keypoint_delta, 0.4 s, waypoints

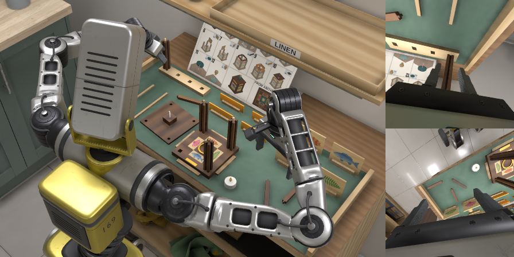R 214 974 806, 0 100 0, -57 0 82, 110. L -130 1130 1435, 33 87 38, -75 0 66, 42. Base. Camera 1235, 0 73 69, 100 0 0

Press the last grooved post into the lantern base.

R500500500 L530514533499499500500500501 B500500500
